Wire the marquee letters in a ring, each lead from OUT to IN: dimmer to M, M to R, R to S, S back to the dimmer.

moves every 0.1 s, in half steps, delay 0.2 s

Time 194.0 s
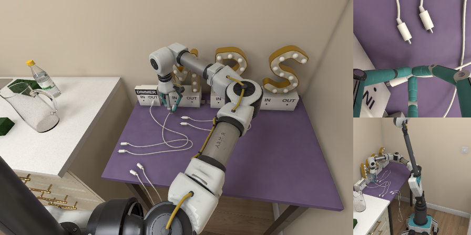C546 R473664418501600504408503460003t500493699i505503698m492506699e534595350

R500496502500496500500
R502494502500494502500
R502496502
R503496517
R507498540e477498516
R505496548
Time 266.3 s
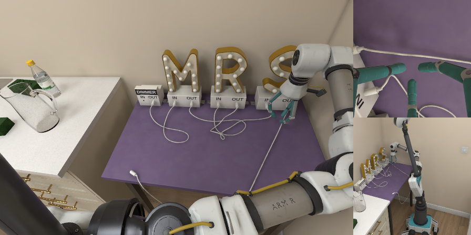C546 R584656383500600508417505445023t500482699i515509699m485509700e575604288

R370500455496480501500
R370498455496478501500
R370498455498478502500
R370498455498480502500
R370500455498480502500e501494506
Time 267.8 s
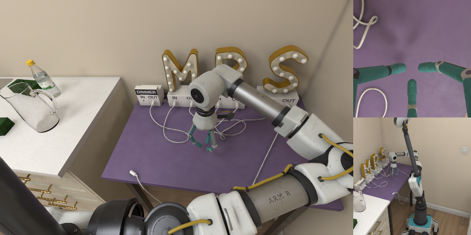C546 R502657355498600503449502414023t500482699i515509699m485509700e572600302

R370500457498480502500
R370500455498480502500e438470604
R370498455498480500500
R370498455498480500500
R368498455498480500500
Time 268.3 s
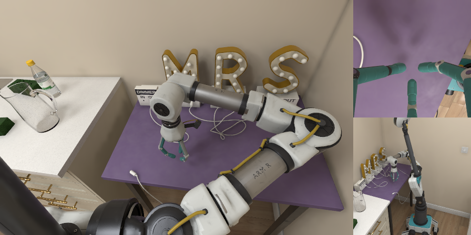C546 R475657346499600502463501407023t500482699i515509699m485509700e559593326

R370500457498480500500
R372500457498480500500e380470597
R382500459498480500500
R393498461498480500500
R412498469500482502500
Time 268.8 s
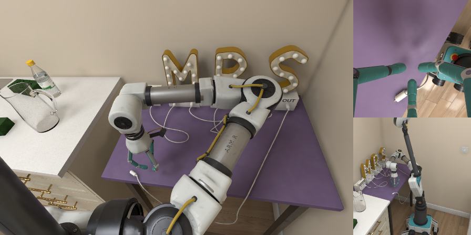C546 R448657337500600501477501403023t500482699i515509699m485509700e532585349

R429498476500484502500
R456500484
hold
R493498497
hold
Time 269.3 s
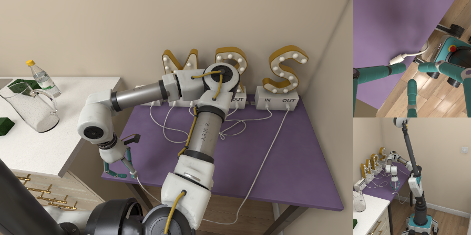C546 R432657331500600500488500401023t500482699i515509699m485509700e517583357

hold
hold
hold
R500500498
hold
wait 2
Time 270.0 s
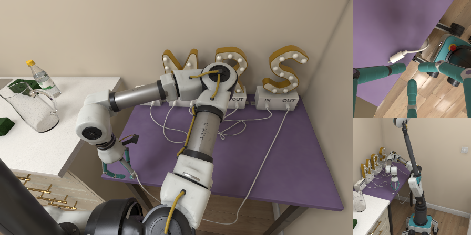C546 R432657331499600500488500401023t500482699i515509699m485509700e517583357

R503514507
R510530514500498500500
R517544519
R517548519500496500500
R513546515
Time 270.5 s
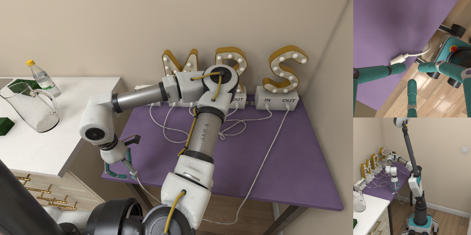C546 R434662333499600500489500401023t500482699i515509699m485509700e519587357

R508544512
R503538507
R500530500
R498518498
hold
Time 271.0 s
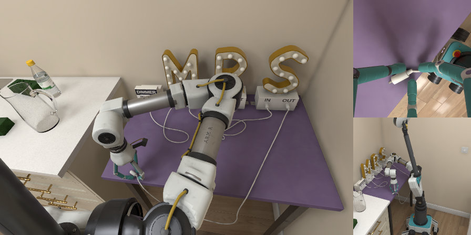C546 R436671336499600500490500400023t500482699i515509699m485509700e522593357

Rt500503500i498499500m503499500
Rt500505500i496498500m504498500
hold
Rt500505500i496498500m504498500
Rt500505500i496498500m504497500
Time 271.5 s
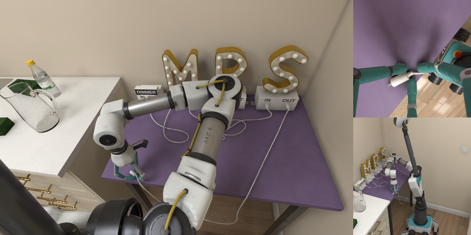C546 R436671336499600500490500400016t500485699i512507699m487508699e522593357

Rt500501500i500500501m501499500
Rt500505498i495497498m507496498
Rt500508497i491495496m510494496
hold
hold
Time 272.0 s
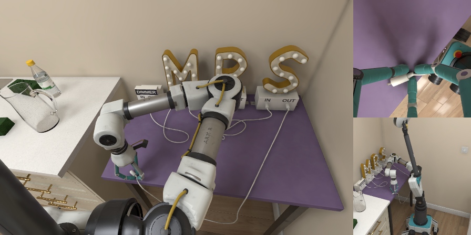C546 R436672336499600500490500400005t500491698i507504698m491506698e522593357

Ri496498499
R498494500
R498486500
R498472500m507496498e505482493
R498460498t500501500i498499499m504497499
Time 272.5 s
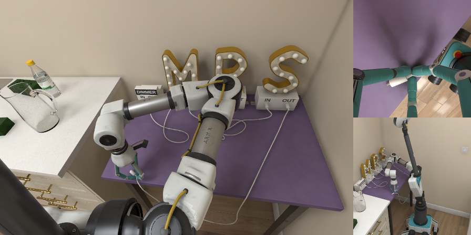C546 R436671336499600500490500400004t500492698i506503698m491505698e522593357

R498450498i499500500m504498499
R498448498
R498462498
R496478497
hold
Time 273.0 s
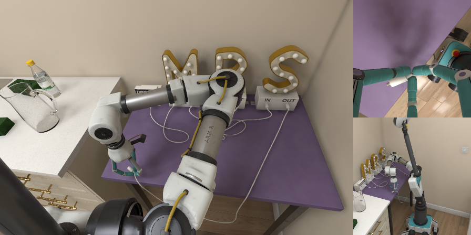C546 R436662336499600500490500400005t500491698i507504698m491505699e522588356

hold
R498498498
hold
R498498500t500503499i497499499m505497498
R497494514500506498500t500505499i495497498m508495498
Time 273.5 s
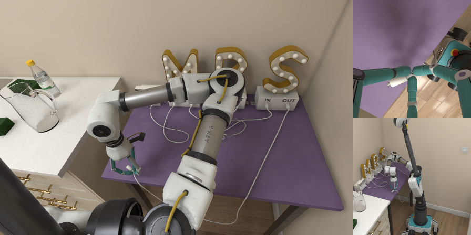C546 R436661336499600500490500400005t500491698i507504698m491505699e522587356

R496488534500514500500i494497497m508495497
R495482560500524500500i494497498m508495497
R493478578502532500500t500505498i494497498m509495497
R492480598502538500500
R489484612502540500500i494497498e502498498
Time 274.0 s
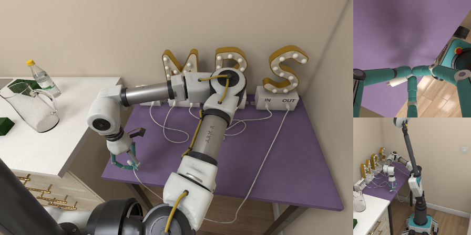C546 R435659344499600500479500402003t500492699i506503698m492505699e523587355

R487490622502540500500e495500503
R486496626504540501500e489500506
R486500628504540501500
R486502628504540501500
R486504630504540501500
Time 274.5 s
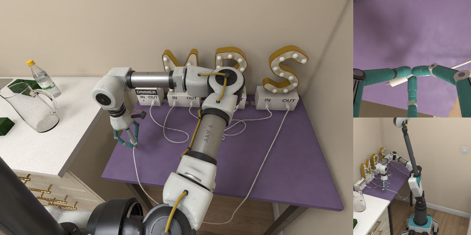C546 R433657370499600501451500413003t500492698i505503698m492505699e521587356

R486502630504540501500
R486502628504540501500
R486502628504540501500t500506498i493496497m510494496
R486504626504540501500t500505499i494497498m509494497
R487506624504540501500t500506498i493496497m510494496
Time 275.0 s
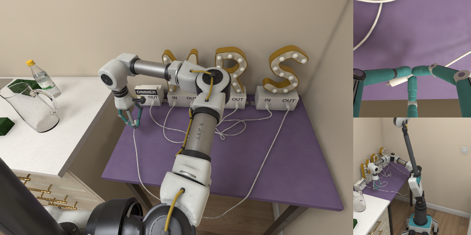C546 R430658398499600502428501431003t500492698i505503698m492505699e512588360

R489508612504540499500t500508497i491495496m512493495
R494514599504538499500t500510497i488494495m515491494
R497520579504532499500t500511496i487492494m517490493
R503524562504526501500t500510496i488493494m515491493
R503518537t500509497i489494495m514491494
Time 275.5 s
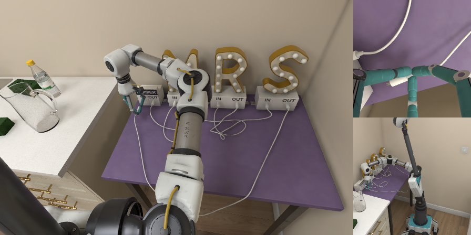C546 R428661421500600503412502453002t500493698i505503698m492505699e499591364

R503508517502508500500
hold
hold
R496498497
hold
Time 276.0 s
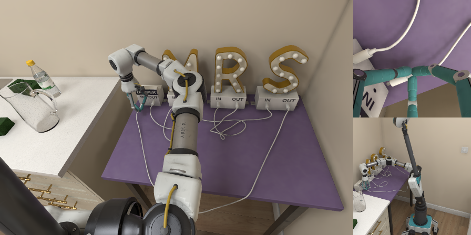C546 R429664426500600504408502460002t500493698i505503698m492505699e497593365

hold
R498494502
R499492504502498500500
R501492506
R500494508
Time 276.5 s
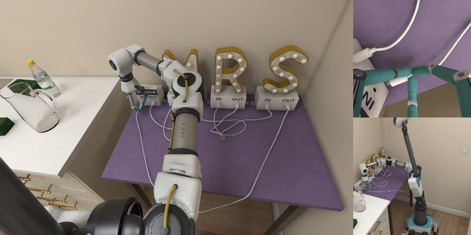C546 R429663427500600504409502460002t500493698i505503698m492505699e496593365

R505496527
R508498546
R506498542
R504498523500500498500
Rt500510496i488493494m515490493
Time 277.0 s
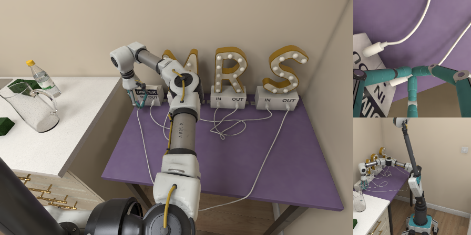C546 R430663433500600504409502459002t500493698i505503698m492506699e493594366

Rt500511495i486491493m517488492
Rt500513495i484490492m519487491
Ri483489492m520486490
Rt500521491i472483485m531480483
R504498503t500530485i462477476m541474474
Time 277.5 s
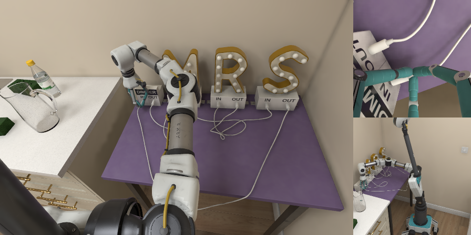C546 R430663433501600504409502459002t500495698i505504698m493507699e492594366

R506498503t500530484i462476475m542473473
R507498507
R508498512i461476475
R509498516
R511498518
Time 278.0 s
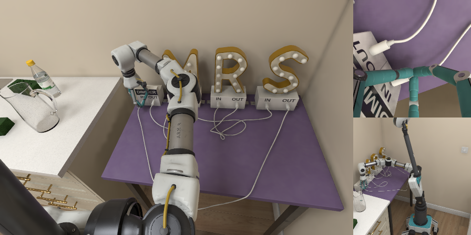C546 R431663434501600504409502459000t500497696i505504698m493507699e492594366

R512500521
R509500516
R509500516
R506498511
R498498502
